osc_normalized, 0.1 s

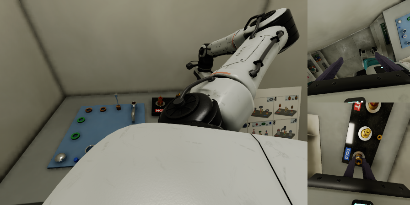R -43 -750 957, 0 -1 -100, 28 -96 1, 25. L 316 200 1377, 0 0 -100, 0 -100 0, 128. Base. Head -79 37. Camera 86 -84 1390, 15 -79 -60, -98 -18 0

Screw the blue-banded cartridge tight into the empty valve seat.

[-0.002, 0.000, -0.013, 0.000, 0.000, 0.000, 0.74, 0.000, 0.000, 0.000, 0.000, 0.000, 0.000, -1.00, 0.000, 0.000, 0.000, 0.000, 0.000]
